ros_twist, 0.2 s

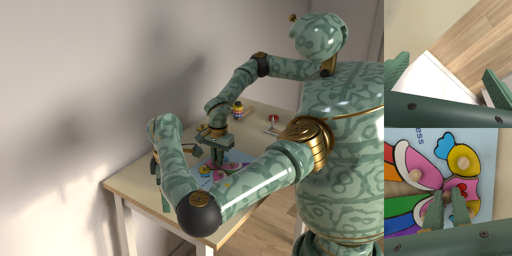R 459 22 38, 1 0 -100, 100 -6 1, 13. L 442 343 126, 0 1 -100, -47 88 1, 110. Base. Camera -79 1041 826, 46 -74 -49, -85 -52 -3

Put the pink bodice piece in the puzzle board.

right_twist: {linear: {x: 0.002, y: 0.001, z: -0.028}, angular: {x: 0.00, y: 0.00, z: 0.00}}
right_gripper: {position: 0.009}
left_twist: {linear: {x: 0.000, y: 0.000, z: 0.000}, angular: {x: 0.00, y: 0.00, z: 0.00}}
left_gripper: {position: 0.110}
cmd_vel: {linear: {x: 0.000, y: 0.000}, angular: {z: 0.00}}
